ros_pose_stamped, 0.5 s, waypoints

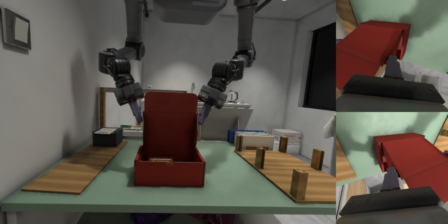R 216 -188 995, 28 40 -87, -16 91 37, 0. L 225 32 996, 25 -42 -87, 21 90 -38, 0. Base. Camera 833 -132 1100, -99 7 -12, 7 100 4
right_pose: {position: {x: 0.2164, y: -0.1882, z: 0.9947}, orientation: {x: -0.049, y: 0.967, z: 0.200, w: 0.152}}
right_gripper: {position: 0.0000}
left_pose: {position: {x: 0.2251, y: 0.0320, z: 0.9963}, orientation: {x: 0.080, y: 0.964, z: -0.207, w: 0.145}}
left_gripper: {position: 0.0000}
base: {forward: 0.0000, left: 0.0000, turn_left: 0.000}

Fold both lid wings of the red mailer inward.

right_pose: {position: {x: 0.2667, y: -0.1810, z: 0.9606}, orientation: {x: -0.050, y: 0.965, z: 0.207, w: 0.155}}
left_pose: {position: {x: 0.2731, y: 0.0296, z: 0.9615}, orientation: {x: 0.079, y: 0.963, z: -0.211, w: 0.145}}
left_gripper: {position: 0.0004}
base: {forward: 0.0001, left: 0.0000, turn_left: 0.000}
